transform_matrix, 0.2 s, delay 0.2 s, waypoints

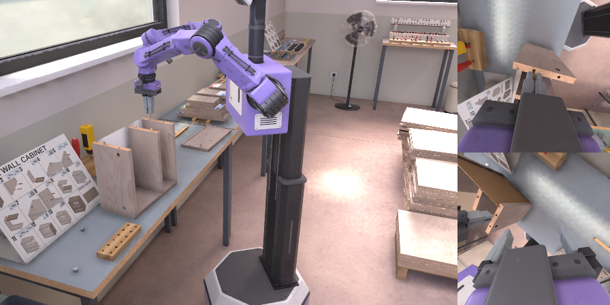R 463 -274 1172, 20 37 -91, 23 -92 -32, 94. L 466 -88 1123, 0 -1 -100, -84 55 0, 6. Base. Camera 538 1508 1663, -22 -88 -42, -97 24 1
right matrix: 0.952 0.229 0.203 0.463 0.143 -0.919 0.366 -0.274 0.270 -0.320 -0.908 1.172; gripper: 0.094
left matrix: -0.547 -0.837 0.002 0.466 -0.837 0.547 -0.005 -0.088 0.003 -0.004 -1.000 1.123; gripper: 0.006
base: 0.000 0.000 0.000

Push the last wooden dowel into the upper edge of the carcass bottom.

right matrix: 0.952 0.228 0.202 0.463 0.143 -0.920 0.366 -0.274 0.269 -0.320 -0.908 1.172
left matrix: -0.552 -0.834 0.006 0.466 -0.834 0.552 0.004 -0.088 -0.007 -0.003 -1.000 1.111; gripper: 0.000
